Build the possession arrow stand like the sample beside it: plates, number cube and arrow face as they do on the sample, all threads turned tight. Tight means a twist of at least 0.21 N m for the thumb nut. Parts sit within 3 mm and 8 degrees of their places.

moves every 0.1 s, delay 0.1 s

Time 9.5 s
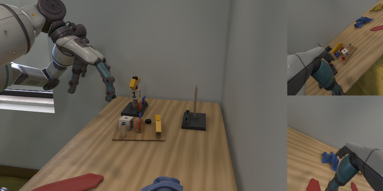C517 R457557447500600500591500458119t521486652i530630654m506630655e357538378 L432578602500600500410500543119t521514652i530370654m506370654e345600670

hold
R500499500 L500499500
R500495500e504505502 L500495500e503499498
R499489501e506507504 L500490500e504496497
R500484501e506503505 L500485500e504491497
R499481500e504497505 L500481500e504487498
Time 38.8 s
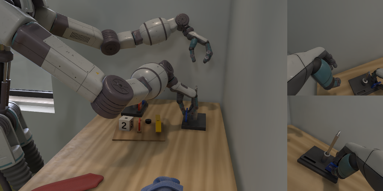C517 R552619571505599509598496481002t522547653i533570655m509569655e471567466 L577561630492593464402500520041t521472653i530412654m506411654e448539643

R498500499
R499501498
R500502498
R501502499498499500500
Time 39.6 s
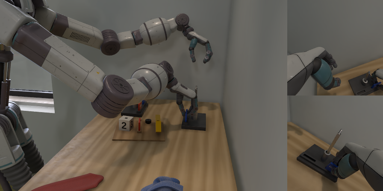C517 R552620571504600503598497482002t522547653i533570655m509569655e472566470 L577561630492593464402500520041t521472653i530412654m506411654e448539643

R501506502
R500505500
hold
hold
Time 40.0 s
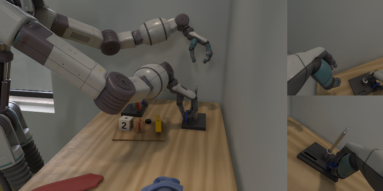C517 R552622572503600499598497482002t522547653i533570655m509569655e473565472 L577561630492593464402500520041t521472653i530412654m506411654e449539643

hold
Rt501513496i499493498m500493497
Rt500504499i500498499m500498499
R500502500500499500500t500499500i500501500m500501500
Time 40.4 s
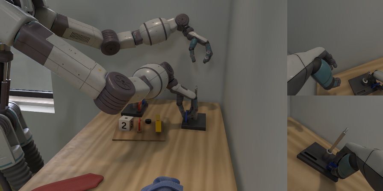C517 R552622572503600499598496482003t522546654i534570655m509569655e473565472 L577561630492593464402500520041t521472653i530412654m506411654e449539643

R500502500
Ri500501500m500501500
R500500500t500499500i500501500m500501500
R500494500500501500500t500497500i500503500m500503500
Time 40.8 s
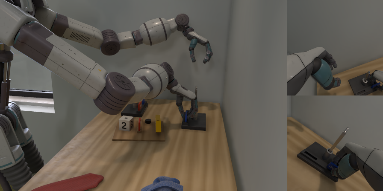C517 R552623572503600499598496483006t522545654i534572655m509571655e473566471 L577561630492593464402500520041t521472653i530412654m506411654e449539643

R498485500500500500500t500493499i500507499m499508499
R493473499500497500500t500492499i500509499m500509499
R485466497500492500500t500490500i500510500m500510500e505490480
R470468495500485501500t500490500i500510500m500510500e503492467
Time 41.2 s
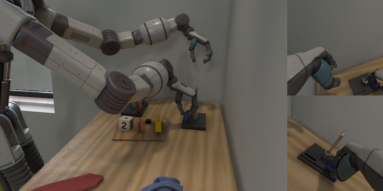C517 R551617571504600499599496484018t521539653i534578654m509578654e473564470 L577561630492593464402500520041t521472653i530412654m506411654e449539643

R457475492500479501500t500489500i500510500m500510500e498495458
R449484490500475502500t500489500i500511500m500511500e494497453
R449488490500472502500t500489500i500511500m500511500e492495452
R450492491500471502500t500489500i500511500m500511500e492493454
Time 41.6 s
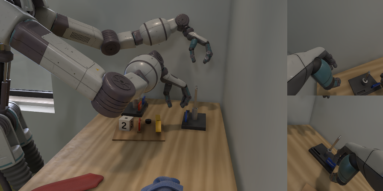C517 R533605568504600500599496515047t521525653i534593654m509592655e472561449 L577561630492593464402500520041t521472653i530412654m506411654e449539643

R451496491500470502500t500490500i500509500m500509500e492492457
R452497492500470502500e492491460
R453498492500470502500e492489463
R452500491500471503500e492487466
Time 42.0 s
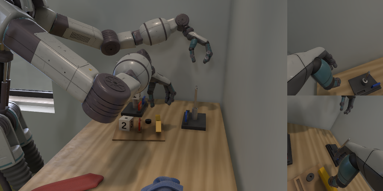C517 R515603565503600500587497550068t521514653i534603654m509602655e470559437 L577561630492593464402500520041t521472653i530412654m506411654e449539643

R450502490500471503500e493487469
R448503491500471502500e493488472
R447506491500472502500e493490475
R451509491500476502500e493493480
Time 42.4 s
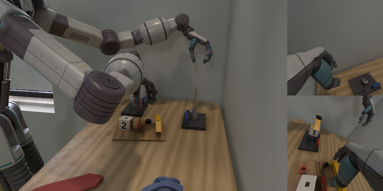C517 R492604560502600500556499583069t521513653i534603654m509603655e466553421 L577561630492593464402500520041t521472653i530412654m506411654e449539643

R457512492500481502500e493496485
R470514495500487502500
R484512498500493501500
R494508499500497501500
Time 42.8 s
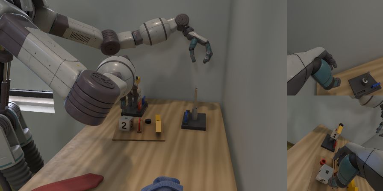C517 R477608557501600500534499594069t521513653i534603654m509603655e464553417 L577561630492593464402500520041t521472653i530412654m506411655e449539643

R498504500
hold
hold
R499505500
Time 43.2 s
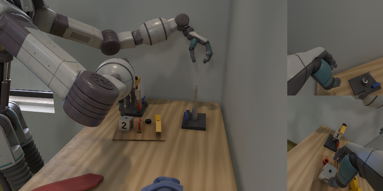C517 R476610557500600500533500594069t521513653i534603654m509603655e464553417 L577561630492593464402500520041t521472653i530412654m506411654e449539643

R500510500
R500519500
R500524501499499500500
R499525500
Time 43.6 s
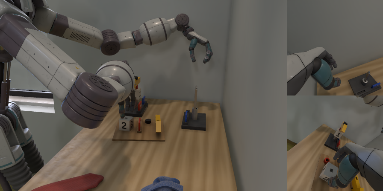C517 R476615557500600500533500594069t521513653i534603654m509603655e462556418 L577561630492593464402500520041t521472653i530412654m506411655e449539643

R500521500500500500500
R500515500
R500509500
R500504500
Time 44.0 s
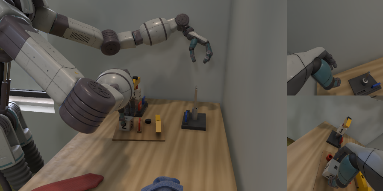C517 R476623557499600500532500595069t521513653i534603654m509603655e460559418 L577561630492593464402500520041t521472653i530412654m506411654e449539643

hold
R500500500
hold
Rt500504500i500498500m500498500
Rt500507500i500494500m500495500
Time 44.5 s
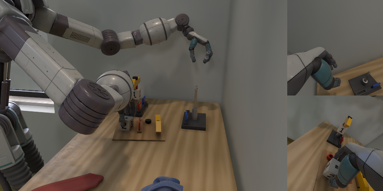C517 R476624557500600500532500595069t521513653i534603654m509603655e460559418 L577561630492593464402500520041t521472653i530412654m506411654e449539643

Rt500510500i500491500m500491500
Rt500510500i500489500m500489500
Rt500501500i500499500m500499499
Rt500503499i499500500m500500499
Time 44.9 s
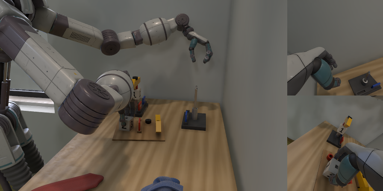C517 R476624557500600500532500595053t521521653i534595654m509595655e460559418 L577561630492593464402500520041t521472653i530412654m506411654e449539643

Rt501509499i500499500m500498499
Rt501510499i500496500m500496499
hold
R500498500t500510499i499493499m500493499
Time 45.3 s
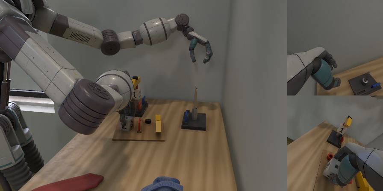C517 R476624557500600500532500595052t522523653i534596655m509596654e460559418 L577561630492593464402500520041t521472653i530412654m506411654e449539643

R500496500
R500492500t500511498i499493499m500493499
R500485500500501500500
R502465501500505500500e508487499
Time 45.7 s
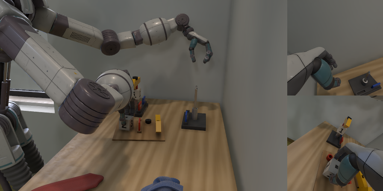C517 R476621557500600500532500595051t521523653i533594654m509594654e461558418 L577561630492593464402500520041t521472653i530412654m506411655e449539643

R506446502500509500500
R514436504500514500500
R520439506499518501500
R530444509499522500500
